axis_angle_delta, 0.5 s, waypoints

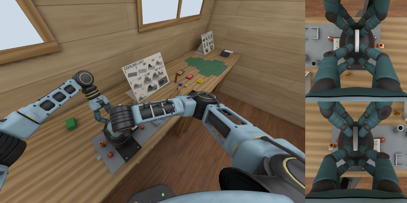R 418 70 174, 42 24 -87, 50 -87 0, 10, tips 19 -13 131, 19 13 131, -19 13 128, -19 -12 128. L 480 104 180, -41 -25 -88, -50 87 -2, 10, tips 18 13 131, 19 -12 131, -19 -12 128, -19 13 128. Base. Camera 132 -21 620, 67 -20 -72, -28 -96 0

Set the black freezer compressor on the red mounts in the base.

right position: -1.2 -2.3 3.4; rotation: 0.00 0.01 1.00 11.3; gripper: 2.6; thumb: 0.0 -0.9 0.0; index: 0.0 0.8 0.0; middle: 0.0 1.1 0.2; ring: 0.0 -1.1 0.2
left position: -0.1 -0.1 -0.1; rotation: 0.17 0.95 0.26 1.4; gripper: 2.5; thumb: 0.0 0.7 0.0; index: 0.0 -0.8 -0.1; middle: 0.0 -1.1 0.3; ring: 0.0 1.0 0.2
base: 0.0 0.0 0.0
